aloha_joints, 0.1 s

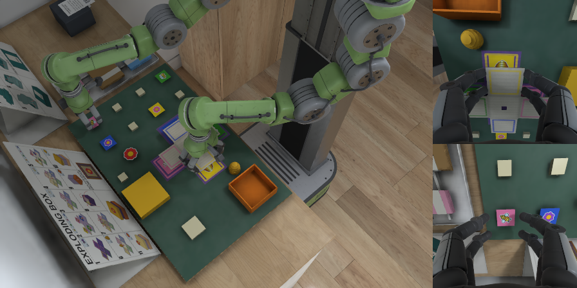R joints 12 34 12 51 41 -121 -61, 619 -315 926, 0 0 -100, 0 100 0, 50, tips 18 -33 147, 18 33 147, -18 33 147, -18 -33 147. L joints -24 -12 44 79 123 143 -32, 434 38 935, 1 1 -100, 100 0 1, 62, tips 18 39 146, 18 -39 146, -18 -39 147, -18 39 147. Torso joints 815. Base. Camera 727 509 2085, -27 -37 -89, -77 64 -3
[-0.427, -0.203, 0.764, 1.371, 2.155, 2.493, -0.553, 0.49, 0.018, 0.039, 0.146, 0.018, -0.039, 0.146, -0.018, -0.039, 0.147, -0.018, 0.039, 0.147, 0.214, 0.598, 0.217, 0.893, 0.723, -2.110, -1.060, 0.40, 0.018, -0.033, 0.147, 0.018, 0.033, 0.147, -0.018, 0.033, 0.147, -0.018, -0.033, 0.147, 0.815, 0.000, 0.000, 0.000]

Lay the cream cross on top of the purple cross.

[-0.461, -0.178, 0.670, 1.390, 2.233, 2.400, -0.447, 0.37, 0.018, 0.036, 0.146, 0.018, -0.034, 0.146, -0.018, -0.034, 0.146, -0.018, 0.034, 0.146, 0.213, 0.601, 0.215, 0.891, 0.722, -2.107, -1.061, 0.41, 0.018, -0.034, 0.147, 0.018, 0.033, 0.147, -0.018, 0.033, 0.147, -0.018, -0.033, 0.147, 0.815, 0.000, 0.000, 0.000]
